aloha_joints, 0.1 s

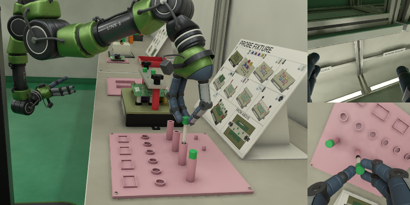R joints 32 12 101 -14 -76 -159, 495 -512 115, -1 3 -100, -58 81 3, 6, tips 0 -13 145, 12 11 146, -12 10 147. L joints -8 -20 22 -113 -108 93, 148 364 -28, 91 27 31, -32 94 14, 126, tips 0 75 145, 12 -74 147, -12 -74 147. Torso joints 709. Base. Camera 312 -1118 325, 17 95 -28, 99 -16 6
[-0.148, -0.344, 0.386, -1.979, -1.882, 1.630, 1.00, 0.000, 0.075, 0.145, 0.012, -0.074, 0.147, -0.012, -0.074, 0.147, 0.567, 0.207, 1.759, -0.237, -1.335, -2.772, 0.05, 0.000, -0.013, 0.145, 0.012, 0.011, 0.146, -0.012, 0.010, 0.147, 0.709, 0.000, 0.000, 0.000]

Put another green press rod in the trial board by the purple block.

[-0.149, -0.344, 0.384, -1.978, -1.882, 1.631, 1.00, 0.000, 0.075, 0.145, 0.012, -0.074, 0.147, -0.012, -0.074, 0.147, 0.516, 0.186, 1.865, -0.255, -1.427, -2.760, 0.00, 0.000, -0.008, 0.143, 0.012, 0.008, 0.145, -0.012, 0.006, 0.146, 0.709, 0.000, 0.000, 0.000]
